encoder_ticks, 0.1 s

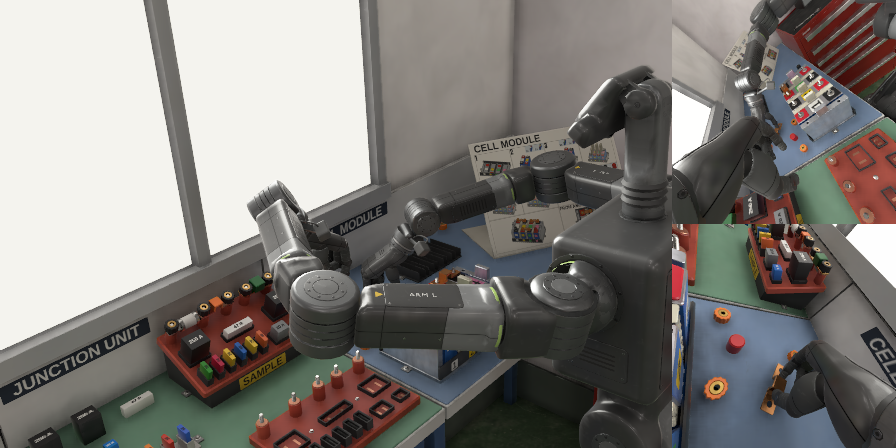R joints 88 20 -99 73 84 -41 7, 584 5 873, 0 0 -100, 65 76 0, 7, tips 15 31 124, 16 63 125, 6 44 66, -9 41 58, -21 40 53. L joints 105 53 -92 83 128 -79 -59, 488 233 1055, 0 0 -100, -1 100 0, 24, tips 15 -19 124, 15 -74 126, 6 -43 74, -10 -40 66, -22 -39 59. Torso joints 284. Base. Camera -412 1020 1724, 68 -61 -41, -69 -72 -8
3046,2270,919,2883,3007,1578,2127,7,15,31,124,16,63,125,6,44,66,-9,41,58,-21,40,53,3237,2649,1004,2996,3501,1148,1371,24,15,-19,124,15,-74,126,6,-43,74,-10,-40,66,-22,-39,59,284,0,0,2048

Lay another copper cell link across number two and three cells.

3084,2285,943,2914,3030,1532,2122,0,17,43,120,17,51,122,6,44,63,-10,42,56,-21,41,52,3237,2649,1004,2997,3501,1149,1371,25,15,-18,125,15,-74,126,6,-43,73,-10,-40,66,-21,-39,59,284,0,0,2048
